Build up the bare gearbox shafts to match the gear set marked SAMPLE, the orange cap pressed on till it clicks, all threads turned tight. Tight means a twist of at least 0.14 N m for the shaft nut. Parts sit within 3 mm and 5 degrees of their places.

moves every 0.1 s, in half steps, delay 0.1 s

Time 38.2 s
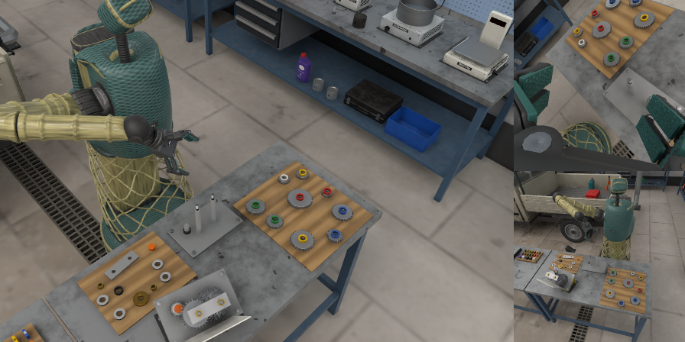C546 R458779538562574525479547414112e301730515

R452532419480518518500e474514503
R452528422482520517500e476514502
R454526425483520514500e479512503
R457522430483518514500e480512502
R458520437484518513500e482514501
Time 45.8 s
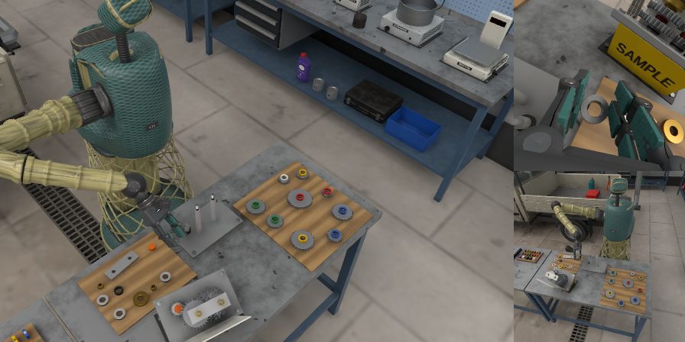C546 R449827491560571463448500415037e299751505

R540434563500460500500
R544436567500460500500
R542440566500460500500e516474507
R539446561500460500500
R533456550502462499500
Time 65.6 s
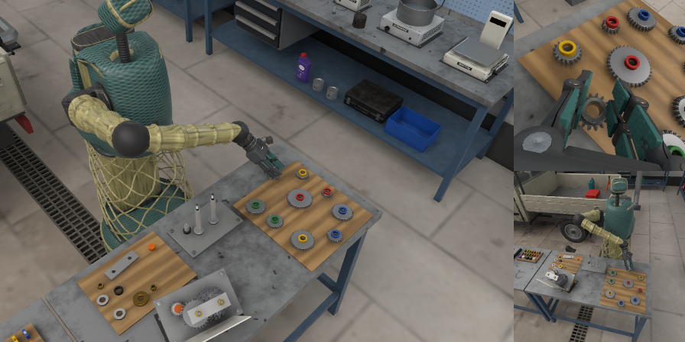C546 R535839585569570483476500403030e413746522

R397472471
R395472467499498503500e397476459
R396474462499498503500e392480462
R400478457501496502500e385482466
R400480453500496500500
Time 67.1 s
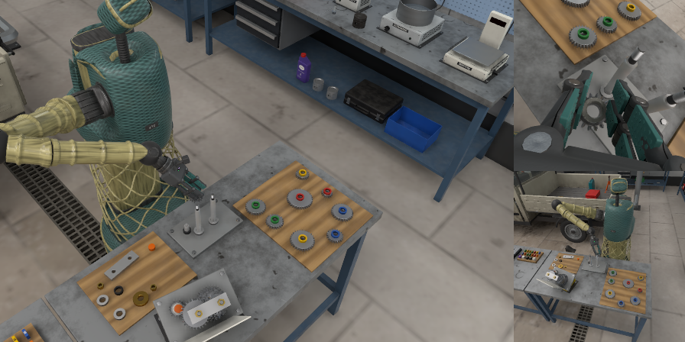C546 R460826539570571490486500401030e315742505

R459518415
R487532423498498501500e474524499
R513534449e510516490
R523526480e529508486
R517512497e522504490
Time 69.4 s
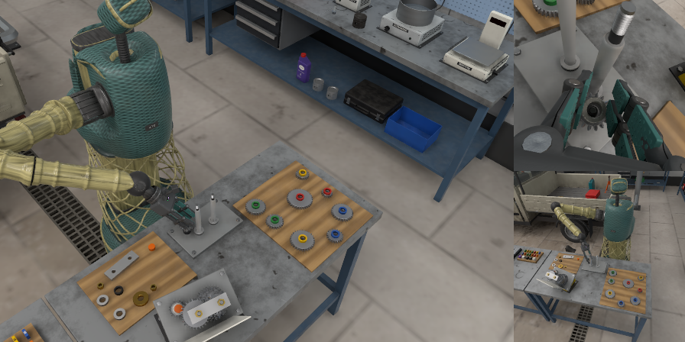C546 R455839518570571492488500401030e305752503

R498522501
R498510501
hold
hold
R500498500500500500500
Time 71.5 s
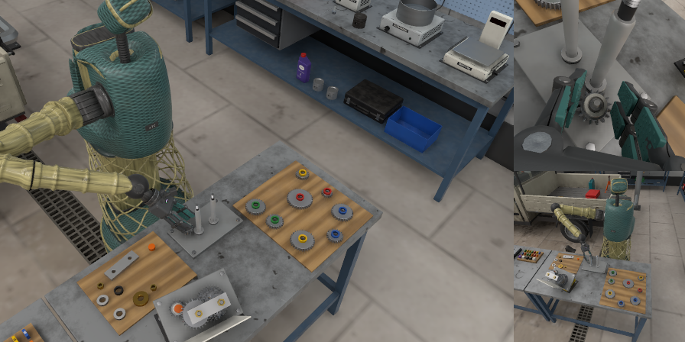C546 R452842519570570491488500401046e302755503

R520480585501502502500
R542492591500504500500
R554500593500504500500
R557500590500504500500
R564498586
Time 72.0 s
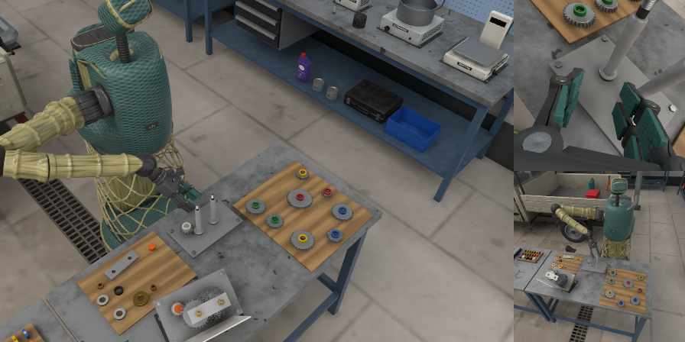C546 R457838538570571489485500401050e317753500

R573500578500502500500
R582500569500504500500
R588500559
R593500551502502499500
R597500542502504499500
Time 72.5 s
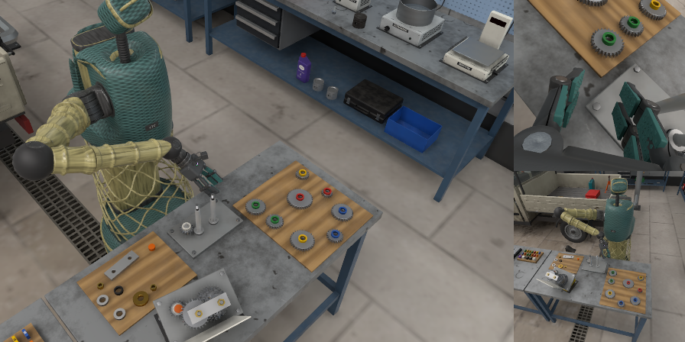C546 R476838559569571487481499402050e353749499

R600500531499504498500
R603500525499504498500
R605498519499504498500
R605498515500504500500
R606500509500504500500
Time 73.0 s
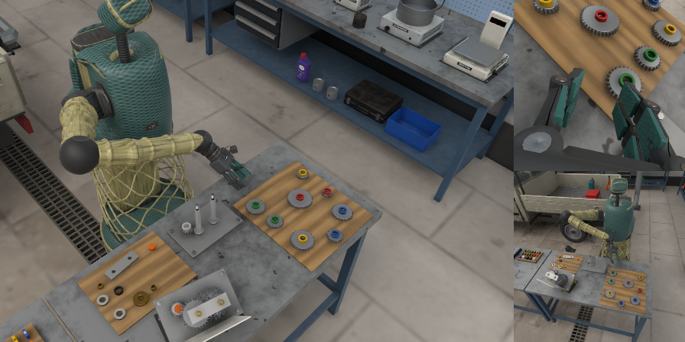C546 R503838569569571484478500402050e384748506

R606498505499504498500e579514531
R607498502499504498500
R606500501
R605500499501502497500
R606498498501504497500
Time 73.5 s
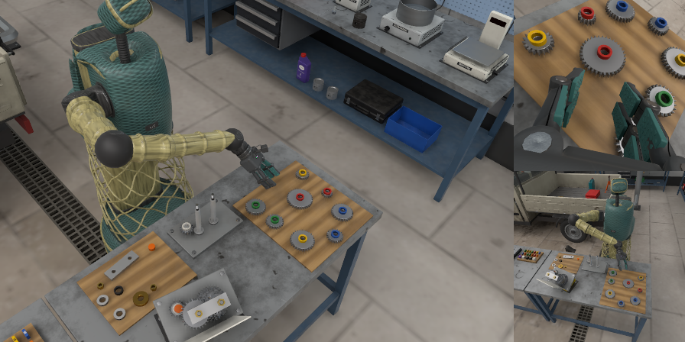C546 R535838571568571482474500403050e406750516

R606498498499504498500e572520542
R605498499499504498500e570524543
R606500498500504500500e568524547
R605498496e569530551
R606498498499504498500e569534553
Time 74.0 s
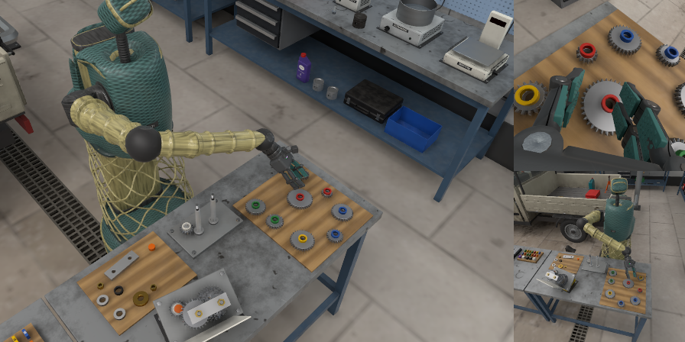C546 R563838572567571480470500404050e426755528

R605502499e568538556
R598510498499504498500e563542556
R582520495e555544549
R554526495e536538532
R527526494
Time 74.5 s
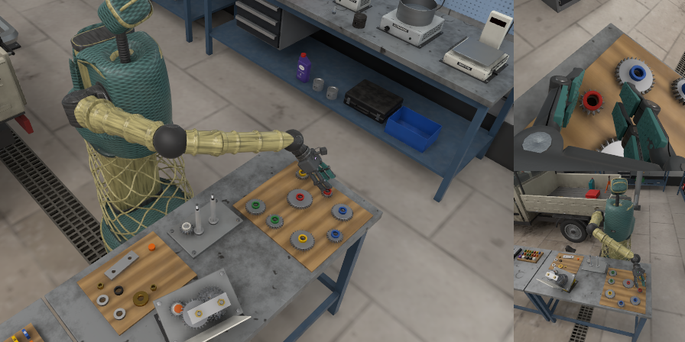C546 R590841573566572478468500405050e444766543

R508516493
R500504496
R499498498499500498500
R499498498
hold
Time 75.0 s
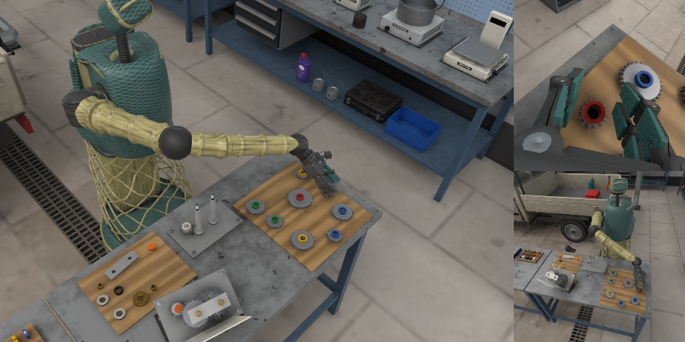C546 R594845572567571477467500405050e446769545

hold
hold
R499500498
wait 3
R498506501
R497514499
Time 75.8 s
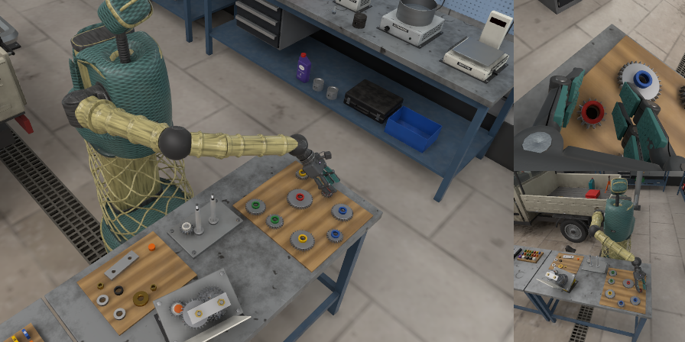C546 R593845572567571477467500405050e446769545

R497520499
R500518500
R500510500
hold
R498500501
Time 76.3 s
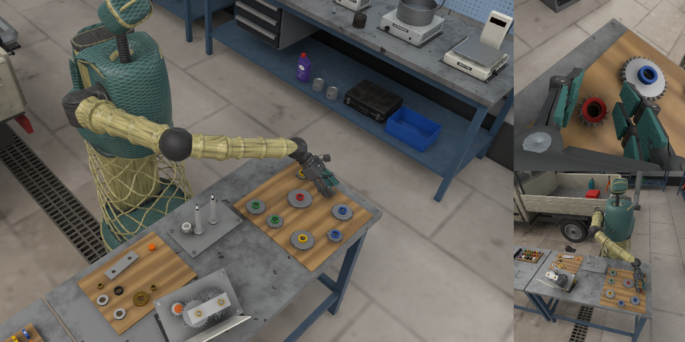C546 R593849572567571477467500405050e447771545

R498500501500500500470
hold
hold
hold
hold
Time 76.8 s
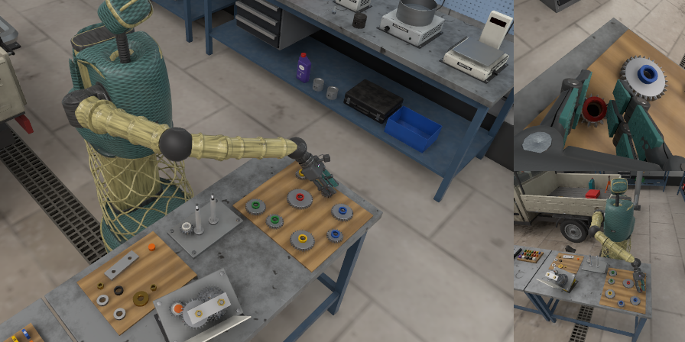C546 R593849572567571477467500405032e447771545

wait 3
R495484498
R485466494e486478487
R461450483500502500500e466464468
R436444472e446450452
R418442463500502500500e432442444
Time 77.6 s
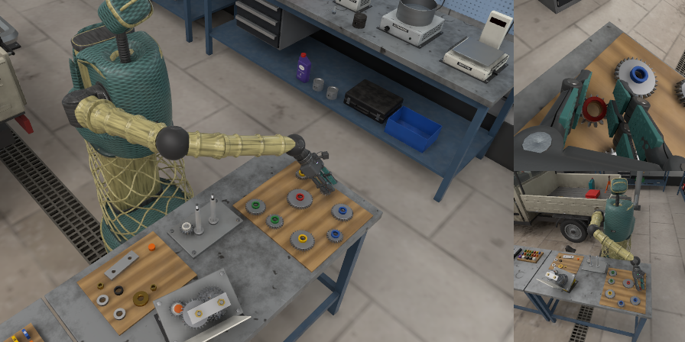C546 R589843570567571476467500406032e443766541

R410446461501504502500e424444442
R405452461501504502500e420446444
R406456459e418450447
R405456457501504502500e415452451
R404454460e413456455
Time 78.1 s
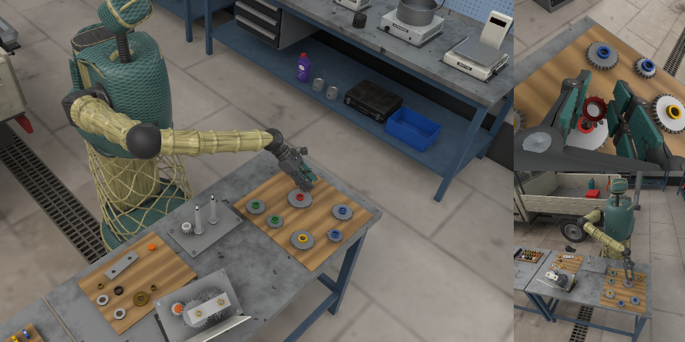C546 R565829560566570475465500406032e422752526

R404454460500504500500e409458457
R404454460e407462460
R403454458501504502500e404464464
R403458458e404468467
R404458460501504502500e401470470
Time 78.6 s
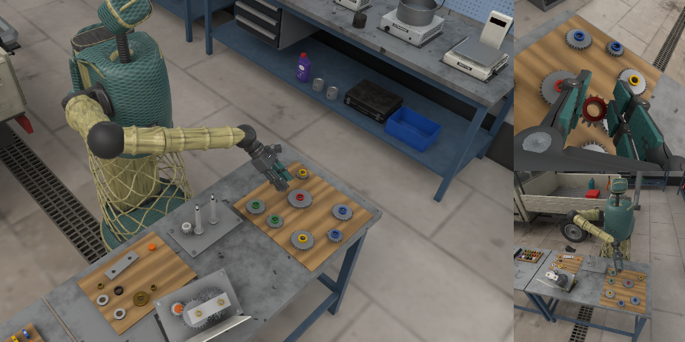C546 R540817549566570473462500408032e397741515

R403458458498504501500e399474474
R400462457499504503500e395478476
R400462457501504502500e393482480
R401466459501504502500e389486482
R400470457500504500500e388494485
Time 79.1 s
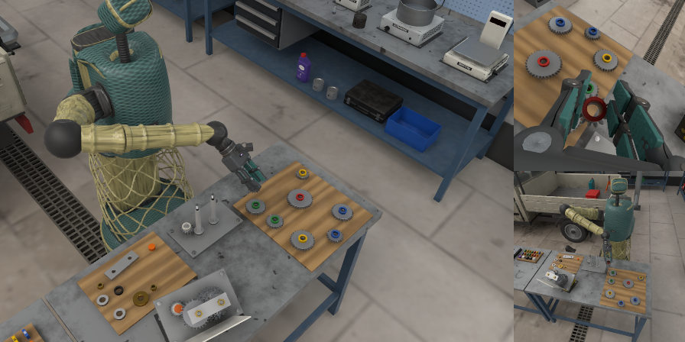C546 R513806538564571471458500409032e369734508

R399474455500504500500e385500486
R398480456e384506489
R398486456501502502500e383514492
R398494456501504502500e382522495
R401502459e389528498
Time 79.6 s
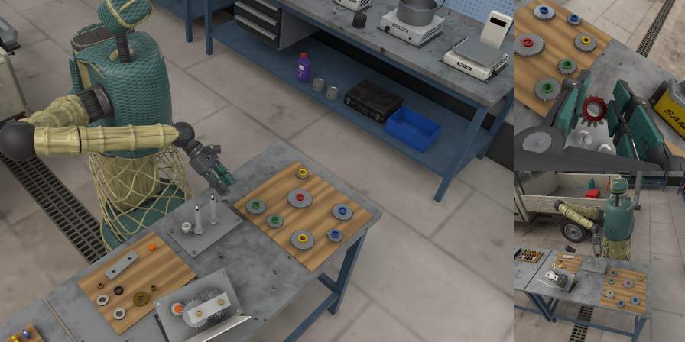C546 R486800526564570469456500410032e338735504

R410510461500504500500e399532499
R433516471e429528501
R463520484e461522499
R485514494499500503500e486512499
R497506499
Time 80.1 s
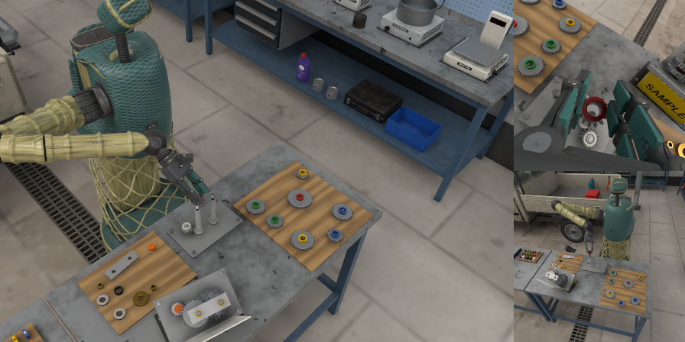C546 R466803518563570468454501411032e315743504

hold
hold
R500514500
R500528500
R501538502
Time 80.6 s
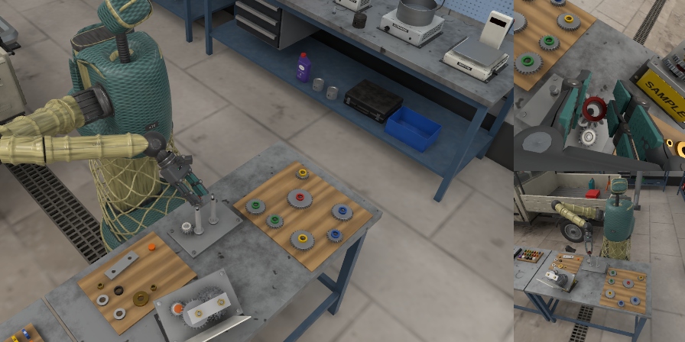C546 R465804517563571467454500411032e315744504

R501538502
R499532503
R499526503
R499532503
R500548500
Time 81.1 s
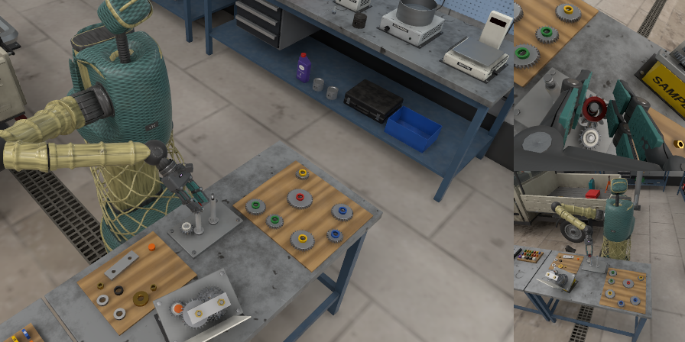C546 R466814517563571468454500411032e317747502

R500570500e513538482
R497584499e519548480
R497584499e517544481
R498574501e516538484
R498554501e512530489
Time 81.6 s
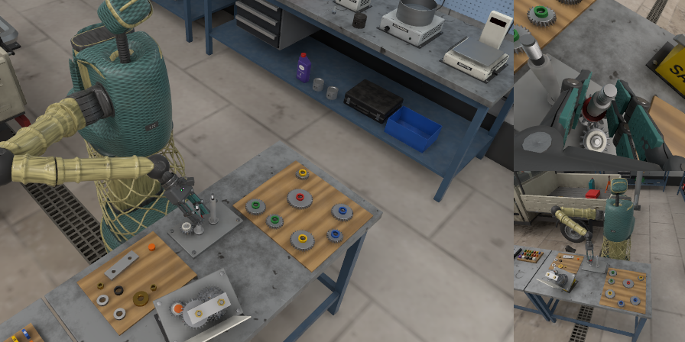C546 R466831517563571468454500411032e321757497

R497538499
R497526499
R497520499
R497512499
hold
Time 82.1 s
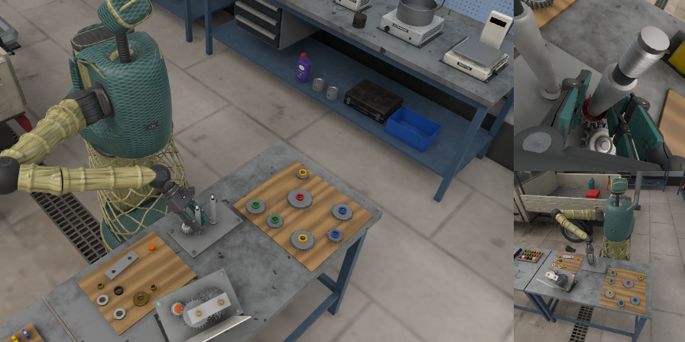C546 R466843518563571468454500411032e323763495

hold
R500498500500500500500
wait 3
R500500500500500500513
hold
hold
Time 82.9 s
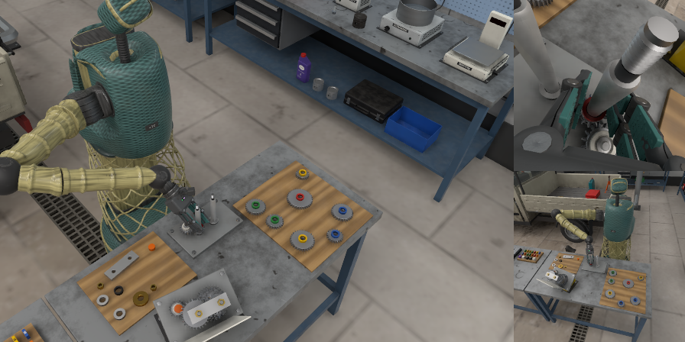C546 R466844517563570468454500411037e323763495

hold
R499494503
R493480504
R487458505501500502500
R484430509
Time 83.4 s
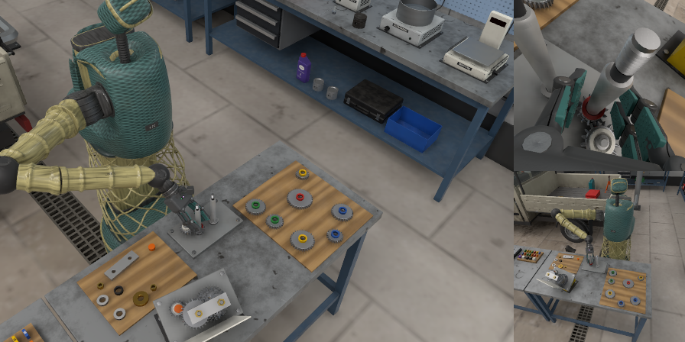C546 R465841518563571468454500411045e322762495

R482408512
R480396513
R484392516500500500505e467452527
R497394520e481452524
R522404527e513446520
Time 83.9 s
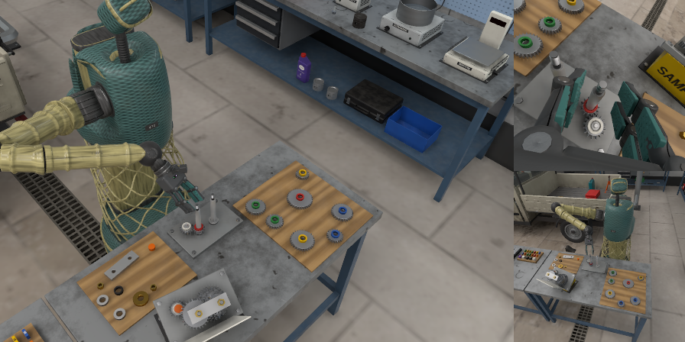C546 R460818521563571468454500411046e313750502

R558428534e562442513
R586460539e597448505
R599492538e617462501
R601512537500498500500e622476501
R599526538e622488501
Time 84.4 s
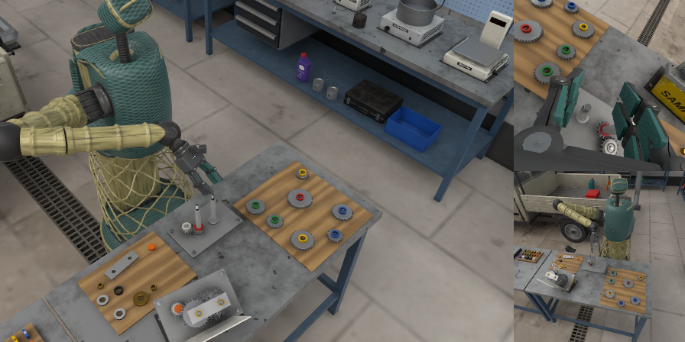C546 R479803530562571468454500411050e330736505

R599532538499498498500e621498503
R601534537e619504507
R598538537499498498500e615512509
R597540538e613516513
R596542536499498498500e609520515
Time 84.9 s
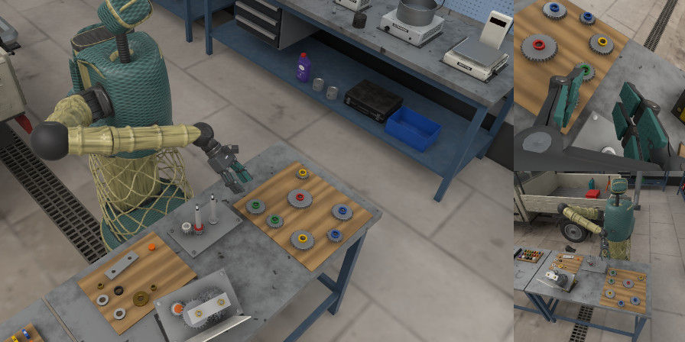C546 R505812540563571469455500410050e363735506

R597542538e606524518
R596542536499498498500e604526522
R594544537e599530525
R596544536499498498500e598534528
R596544536e594536532
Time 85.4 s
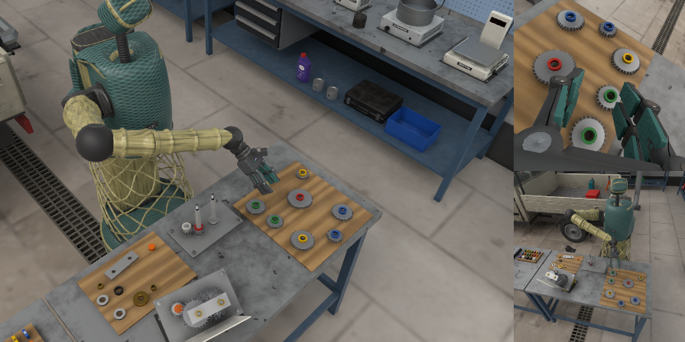C546 R531824550563571469457500410050e392741512

R595542534500498500500e590538534
R593544535e590542539
R592546533499498498500e583544538
R584554531
R566554525501498497500
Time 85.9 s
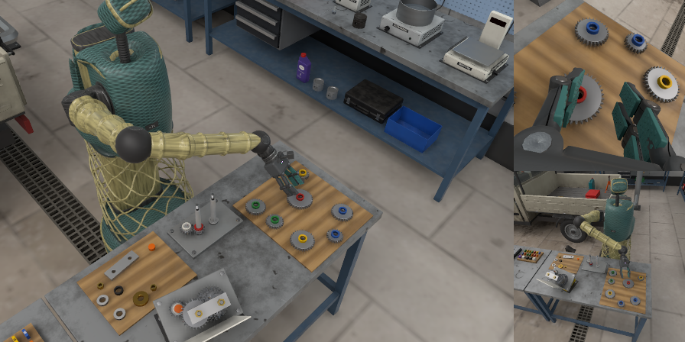C546 R557836560563572470458500409050e418752523

R537546514
R515532503
R503516498
hold
hold
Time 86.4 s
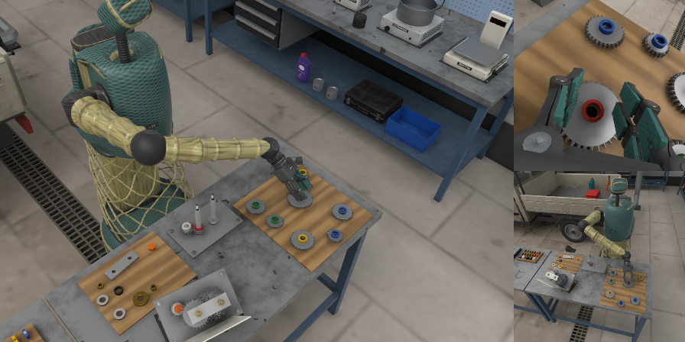C546 R564845562564571471459500409050e427759527

hold
R500506500
R500512500
R503516501
R502516499e503516496
R500510500
